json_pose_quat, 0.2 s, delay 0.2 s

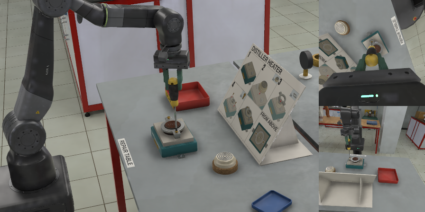R 563 27 252, 1 2 -100, -89 46 0, 31. Base. Camera 162 -1527 1007, 19 87 -46, 96 -25 -7
{"arm": {"position": [0.563, 0.027, 0.252], "rotation": [0.008, -0.521, 0.853, 0.005], "gripper": 0.031}, "base": [0.000, 0.000, 0.000]}

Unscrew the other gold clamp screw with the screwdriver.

{"arm": {"position": [0.559, 0.027, 0.250], "rotation": [0.005, -0.849, 0.529, 0.008], "gripper": 0.000}}
